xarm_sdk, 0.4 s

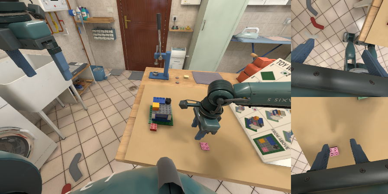R 386 -158 82, 1 1 -100, 100 7 1, 48. L 333 328 336, 0 0 -100, 0 -100 0, 110. Base. Camera 112 14 486, 74 12 -66, 16 -99 0
right.set_servo_cartesian([385.6, -157.5, 82.2, 179.3, -0.5, 93.9])
right.set_gripper_position(370)
left.set_servo_cartesian([333.4, 328.3, 336.2, 180.0, 0.0, 0.1])
left.set_gripper_position(850)
base.move(0.0, 0.0, 0.0)

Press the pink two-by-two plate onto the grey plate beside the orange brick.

right.set_servo_cartesian([358.6, -205.0, 63.5, 179.4, -0.1, 94.1])
left.set_servo_cartesian([333.3, 328.3, 336.0, 180.0, 0.0, 0.1])
base.move(-0.1, 0.0, 0.0)
